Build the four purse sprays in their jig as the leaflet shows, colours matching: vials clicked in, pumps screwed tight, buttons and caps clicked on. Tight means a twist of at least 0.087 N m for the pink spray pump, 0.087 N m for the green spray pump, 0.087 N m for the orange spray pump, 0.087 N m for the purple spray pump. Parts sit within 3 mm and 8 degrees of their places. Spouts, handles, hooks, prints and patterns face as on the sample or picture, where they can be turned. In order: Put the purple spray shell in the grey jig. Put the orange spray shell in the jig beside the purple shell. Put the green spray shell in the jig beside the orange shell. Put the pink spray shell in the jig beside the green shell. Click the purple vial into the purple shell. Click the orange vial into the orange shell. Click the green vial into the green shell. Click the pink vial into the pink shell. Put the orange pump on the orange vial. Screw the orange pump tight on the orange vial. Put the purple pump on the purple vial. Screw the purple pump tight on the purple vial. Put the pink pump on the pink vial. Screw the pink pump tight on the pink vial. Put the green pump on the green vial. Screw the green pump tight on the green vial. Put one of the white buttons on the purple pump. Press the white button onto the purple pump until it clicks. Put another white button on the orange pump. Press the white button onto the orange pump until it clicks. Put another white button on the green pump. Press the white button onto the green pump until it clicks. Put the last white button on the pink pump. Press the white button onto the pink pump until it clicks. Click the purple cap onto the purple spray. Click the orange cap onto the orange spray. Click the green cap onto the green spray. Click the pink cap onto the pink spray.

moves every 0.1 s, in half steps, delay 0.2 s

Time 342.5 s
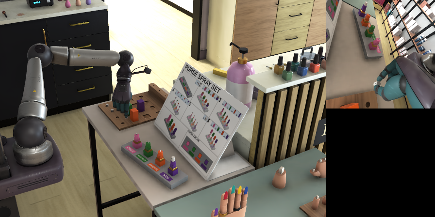C531 R461735632500600500495500400002t515533624i516557625m506544568r490541560l479540555e374671641

R569472374
R567472374500496500500
R564474381500482500500
R553476400500444498500
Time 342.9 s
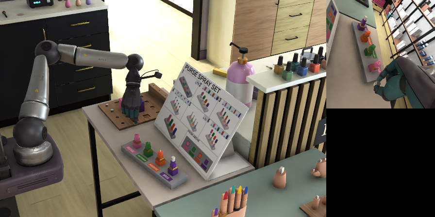C531 R473730611499600500495500400002t515533624i516557625m506544568r490541560l479540555e383666638

R543482420500404498500
R531484439500376498500
R525488450500366498500t501506499
R520492459500364498500t501507499i501494499
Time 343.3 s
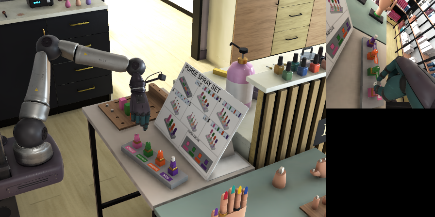C531 R482726595499600501529501404002t515533624i516557625m506544568r490541560l479540555e386658631

R518496466500368498500m500500499l500500499
R515498473500382498500i501494498r500500499
R512498477502400498500m500501499l500501499
R511496482501412496500e520452345
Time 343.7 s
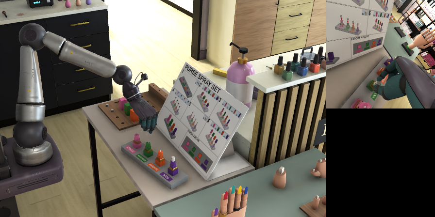C531 R486725588498600500586502450002t515534625i516558626m506544568r490541560l478540554e381638608

R509492482501420496500e519470380
R509492482501426496500e518484415
R509492482502432498500
R509492482502434498500
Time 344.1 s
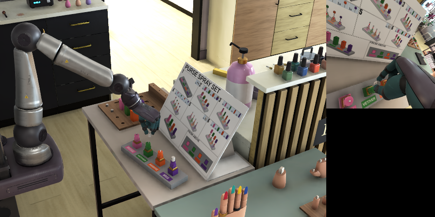C531 R487725585498600500600502498002t515534625i516557626m506545567r490541559l478541554e384628582

R509494482500430498500t501505499i500495499
R510494480502420498500
R512494479502412498500m500499501r500500501l501499501
R516494476504402497500t501505498i501495498
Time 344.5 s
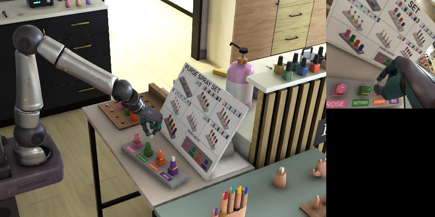C531 R489724582499600499593502536002t515534625i516558626m506545567r490541559l478541554e388628574

R519494472502386498500
R520496465502372500500
R521498461502364500500
R520502455504364499500t501506498i501494498
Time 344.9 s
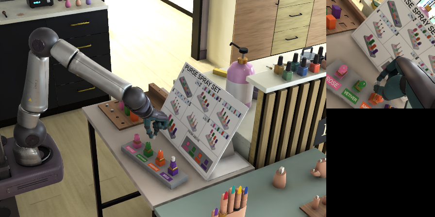C531 R491723579500600499559501581002t515534624i516558626m506544568r490541560l479540554e401630575

R521506453502366502500m500500499r500500499
R520510455502382502500l500501499
R515516462500406502500
R509518474500436502500
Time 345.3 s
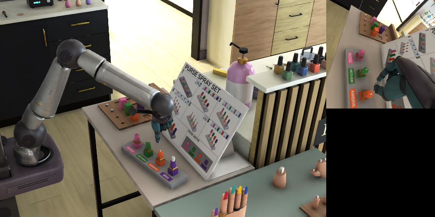C531 R495724572501600500486500599002t515534624i516557625m506544568r490541560l479540554e423639572

R504512487500464502500t501505499i500495499
R501506496
Rl500500501
Rm500500501r500500501
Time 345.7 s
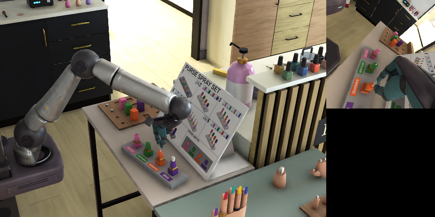C531 R497726568499600500452499588002t516534624i516558626m506544567r490541559l479541554e434647569

R498500498
hold
R498508500
R498516500500502502500
R498522500
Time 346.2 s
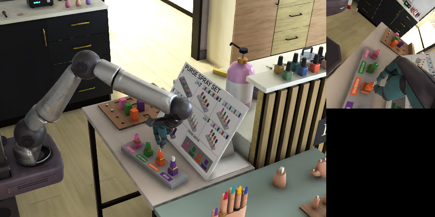C531 R497726568499600500451499587002t516534624i516558626m507544568r490541560l478541555e435647569

R498524500e514512507
hold
R498508500
hold
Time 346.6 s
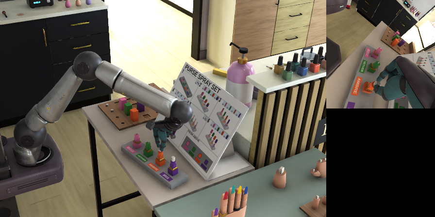C531 R497730568498600500452499588002t516534624i516558626m507544568r490541560l478541555e436649570

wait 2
Rt501504499i501496499
Rt500501500i500499500
Rt500499500i500501500
Rt500497500i500503500
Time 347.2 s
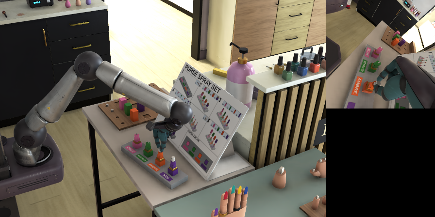C531 R497731568498600500452499588002t516534624i516558626m507544568r490541560l478541555e437649570

Rt500495500i499505500
Rt500494500i499508499m500500502r500500502l500500502
Rt499498500i499505499m500499503l501498503
Rm500499504r500500503
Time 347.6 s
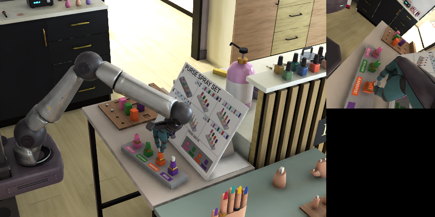C531 R497731568498600500452499588008t516530624i515561626m507544568r490541560l478541555e437649570

Rl501499503
R498490498t500501500m500500502r500500502l500500502
R500482498i500499500m500501502r500500502
R501478496500500498500
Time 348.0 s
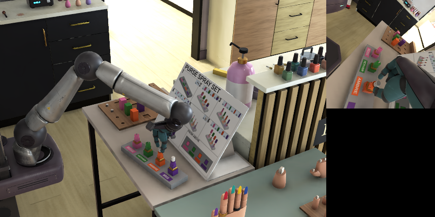C531 R497731568498600500452499588011t515528624i515565625m507543572r490541564l479539558e437649570

R504478491499500496500r500499501
R509486482
R513494475r500499501
R512504477
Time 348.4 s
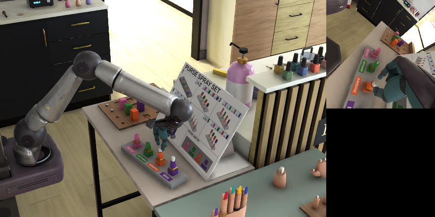C531 R498728568499600500452499588010t515529624i515565625m507544574r490541566l479539559e436648570

R507508486
R501514494
R500518498
R501524496
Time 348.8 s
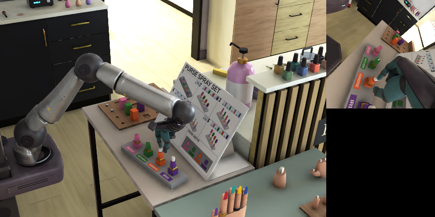C531 R500728564500600500452500588010t515529624i515565625m507544574r490540566l479539559e438650568

R503532495i500501501
R503536493
R503538493498500498500
Ri499504502
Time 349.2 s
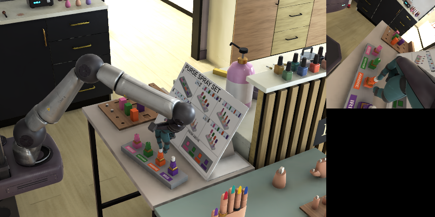C531 R500729564500600501452499588009t515529624i516562624m507544574r490540566l479539559e439650568

Ri499505502
R503528495i499506503
R502518498i499507503
R502506498
R500496500i499506502
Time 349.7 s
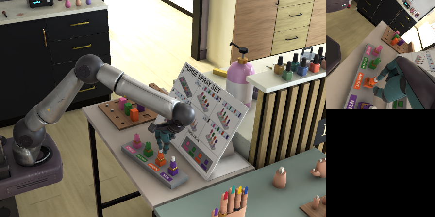C531 R500729564500600502452498587009t515529624i516561624m507544574r490540566l479539559e439651568

R498488502i499505501
R498480502
R496480501i499502500
Ri500497499
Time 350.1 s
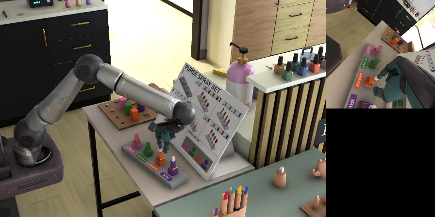C531 R500728564500600501452499588011t515529624i515567627m507544574r490540566l479539559e438650568

hold
R498498500
Ri500498499
hold
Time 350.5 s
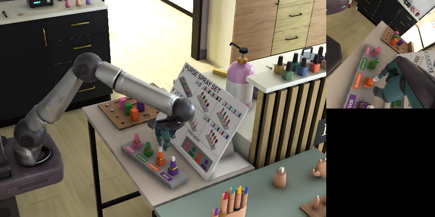C531 R500726564500600500452500588011t515529624i515566626m507544574r490540566l479539559e437649568

hold
hold
R498500500
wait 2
R492486510500506500500t500498500i500503500
R486474521500514500500
R469468549500532500500t500498500e448458527
R452474577500550500500e420442537
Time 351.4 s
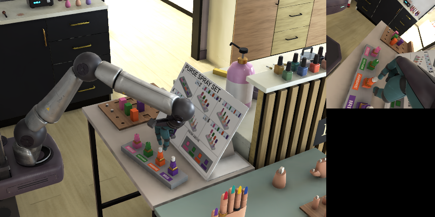C531 R500725565500600500453500588012t515528624i515565625m507544574r490540566l479539559e436649568

R440484600500570500500
R433492611500588500500
R429498616500604500500
R429504616500614500500
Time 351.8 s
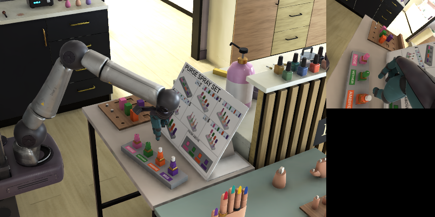C531 R492721578500600499481501598014t515527624i515567625m507544574r490540566l479539559e425640573

R435506605502612500500
R441508591502606500500
R450508577500594498500
R462504563500578498500
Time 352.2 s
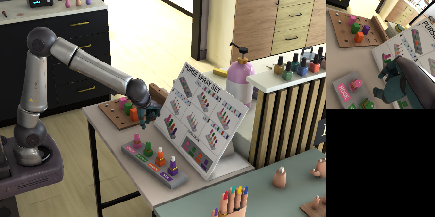C531 R481722597499600499542501591014t515527624i515567625m507544574r490540566l479539559e399629574

R471502549502562498500
R477500539502552498500
R479502537502548498500
R479502537502546498500
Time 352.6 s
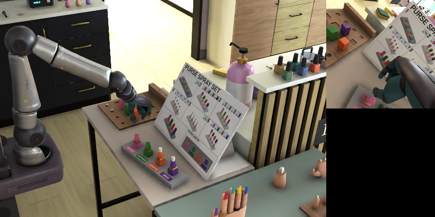C531 R475723607499600499576501564014t515527624i515567625m507544574r490540566l479539559e384627569

R479502537502546498500
R481500536502546500500
R481500536500546500500
R480502535500548500500
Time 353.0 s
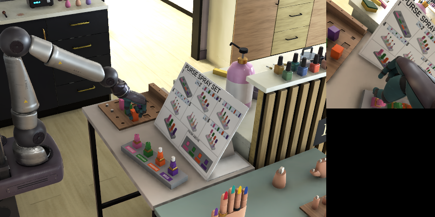C531 R471724613499600499591501542014t515527624i515567625m507544574r490540566l479539559e380626566

R480502535500548498500
R480502535500548498500
R476502546500560498500
R466504562500580498500
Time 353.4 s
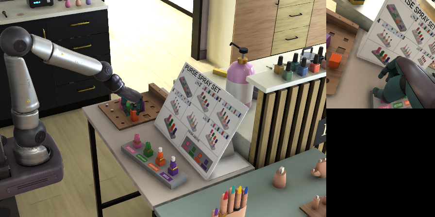C531 R468724619499600499598501518014t515527624i515567625m507544574r490540566l479539559e380626567

R457506578500600498500
R447506592502616498500
R439508604502626498500e525542656
R433512611500628498500
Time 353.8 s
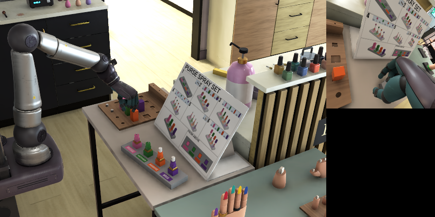C531 R462725630499600499596501472014t515527624i515567625m507544574r490540566l479539559e383627576

R429514616500626500500
R428518617500618502500
R429522614500608502500
R432528609500592502500
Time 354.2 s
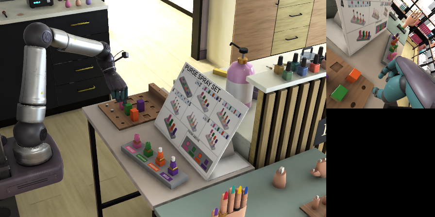C531 R452727648501600500554500416014t515527624i515567625m507544574r490540566l479539559e387635602

R440534598500574502500
R455536572500552502500
R472534544503534504500
R486522521
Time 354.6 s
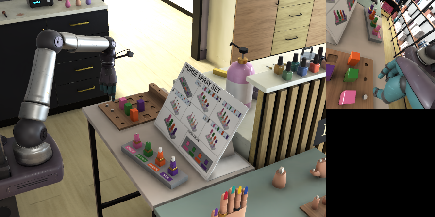C531 R441732666501600499507499400014t515527624i515567625m507544574r490540566l479539559e391649622

R495510507502508502500
R498502502
hold
hold
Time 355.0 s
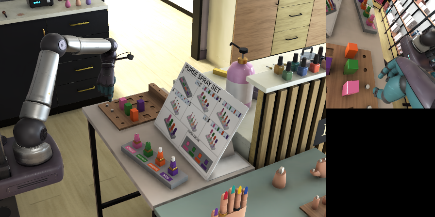C531 R439735670500600500496500400014t515527624i515567625m507544574r490540566l479539559e393655628

hold
hold
hold
R501498496
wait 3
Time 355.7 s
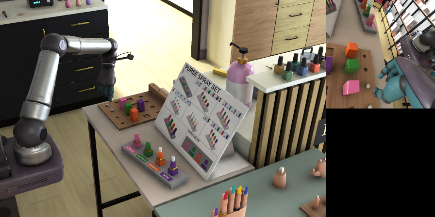C531 R439735670500600500496500400014t515527624i515567625m507544574r490540566l479539559e393655628

R499516496
R499536496
R499558496
R500570498
R500568498
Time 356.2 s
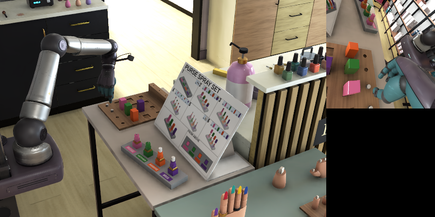C531 R439738670500600500496500400014t515527624i515567625m507544574r490540566l479539559e393656628

R499556496
R499534496
hold
hold
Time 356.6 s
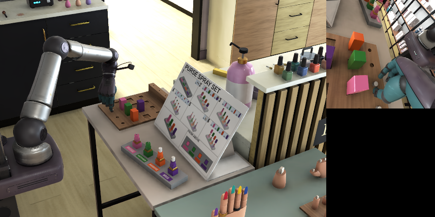C531 R439749670500600500496500400014t515527624i515567625m507544574r490540566l479539559e394660631

hold
Rt500506500i500496500
R500500498
Rt500506500
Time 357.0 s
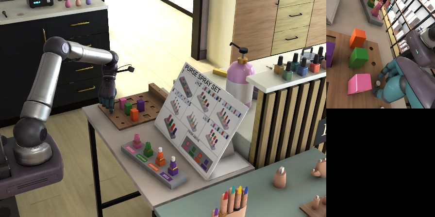C531 R439751670500600500496500400014t515527624i515567625m507544574r490540566l479539559e394660632

Rt500506500i500496501
Rt500506500
Rt500506499i500495500
Rt500506499i501492499
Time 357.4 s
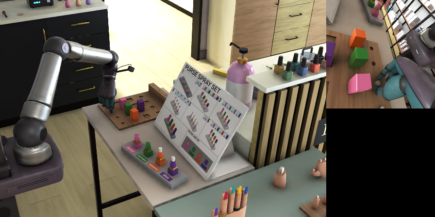C531 R439751670500600500496500400006t515532625i515562626m507544574r490540566l479539559e394660632

Rt501502499i501496499
Rt501506498i501492497m500500499r500500499l500500499
Rt501507498m500500497r500500497l500500497
R500498498i501493498l501500497
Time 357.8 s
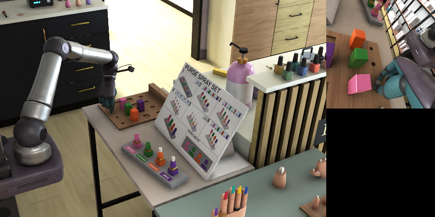C531 R439751670500600500496500400002t515535625i516560626m507544574r490540566l479539559e394660632

R498482498m500500497r500500497
R501464494502494500500m500500497r500500497l501501498
R513444471502462500500
R528438445500426500500m500500497r500501498l500501498
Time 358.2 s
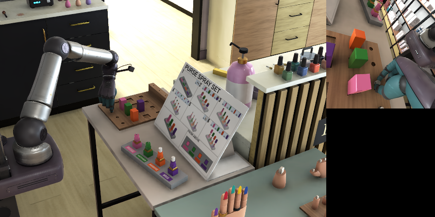C531 R439750670500600500496500400001t515536624i516559626m507544571r490540563l479539556e394660632

R536444427500394500500
R539458421500376500500
R538470423500366500500m500500499r499501498
R534476428500362498500
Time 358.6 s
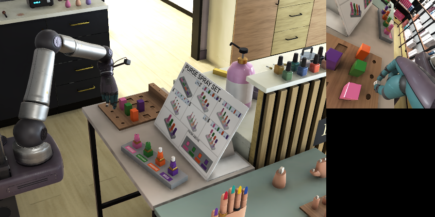C531 R443741662500600501536501407001t515536624i516559626m507544568r491541560l479540554e389650623

R533480432500360498500
R530484435500362498500
R528486437500366498500
R525488440500370498500
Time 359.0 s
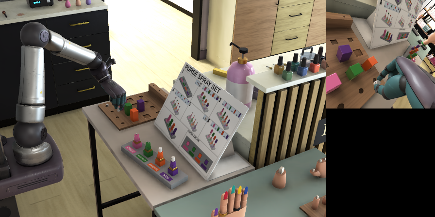C531 R450737650499600500591501458001t515536624i516559626m507544567r490541559l479541554e385635601

R520490449500392498500
R515490462502420498500
R513492471502440498500
R512494477502450500500
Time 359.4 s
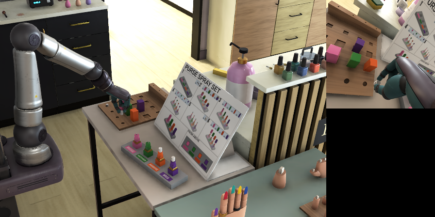C531 R454735641499600499597501526001t515536624i516559626m507544567r490541559l479541554e384628580

R512494477500454500500
R512494477500456500500e514498467
R512494477500456498500e518500466
R511494475502456498500
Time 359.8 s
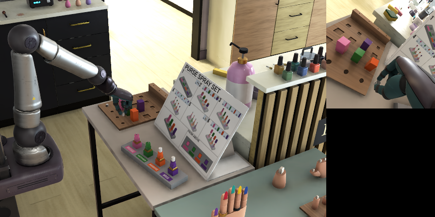C531 R456735638499600499585501552001t515536624i516559626m507544567r490541559l479541554e384627574

R513494475502456500500
R511494475502456500500
R512494477502456500500
R512494479502456500500
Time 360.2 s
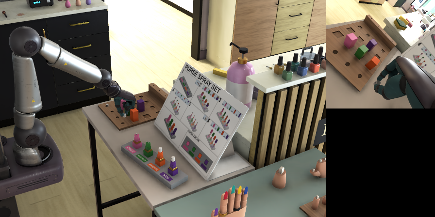C531 R458734634499600499570501571001t515536624i516559626m507544567r490541559l479541554e387627569

R513492475502450500500
R519490464502432500500
R525488450502412500500
R538484433502392500500
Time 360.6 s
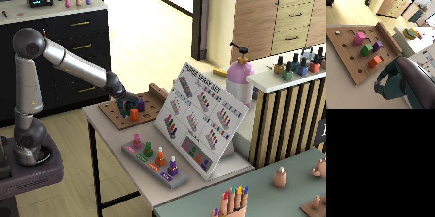C531 R460733630499600499549501587001t515536624i516559626m507544567r490541559l479541554e391628566

R546482415502380500500
R554482395502396500500
R560480380502430500500
R562480373500462500500
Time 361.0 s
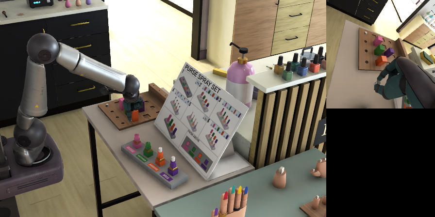C531 R466731620500600500492500600001t515536624i516559626m507544567r490541559l479541554e403630562

R564480371
R563482375
R560484380
R549492398
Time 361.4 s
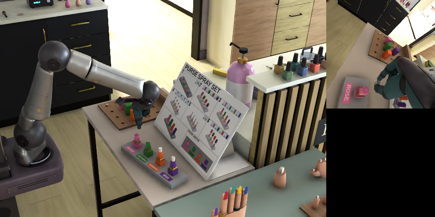C531 R476727599500600501469499595001t515536624i516559626m507544567r490541559l479541554e413634556

R538500423
R523504453
hold
R502500491
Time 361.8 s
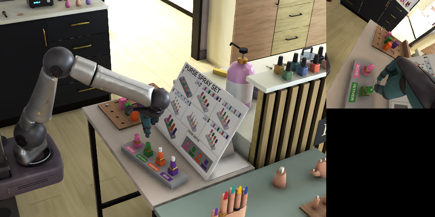C531 R485726584500600500469500595001t515536624i516559626m507544567r490541559l479540554e417637551

hold
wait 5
R496498503
hold
hold
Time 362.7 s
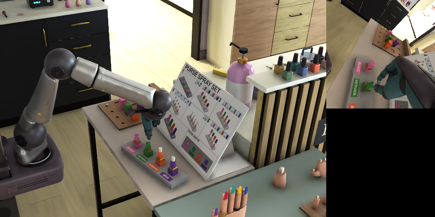C531 R486727582500600500469500595001t515536624i516559626m507544567r490541559l479540554e419638550

hold
hold
R500504498502502502500
R500512498505506505500
R499520496
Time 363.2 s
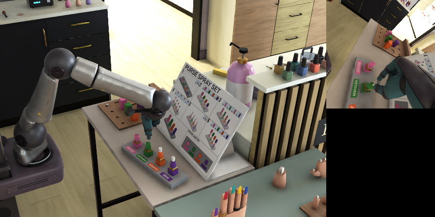C531 R485727582500600500469500595001t515536624i516559626m507544567r490541559l479540554e419638550

R497526496503504504500
R498520498
hold
hold
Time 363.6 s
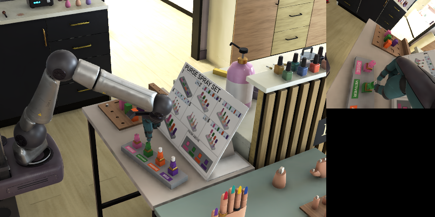C531 R486729582498600502471497596001t515536624i516559626m507544567r490541559l479540554e420639549

hold
Rt501505499i501495499
Rt500502500i500498500
R498500498t500499500i500501500
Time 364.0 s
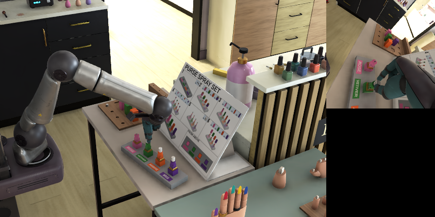C531 R485731582497600502471497596001t515536624i516559626m507544567r490541559l479540554e421639549

Rt500497500i499503500
Rt500495499i499505499
Rt500494499i499506499m500500502r500500502l500500502
Rt500496500i499503500m499501503r500500503
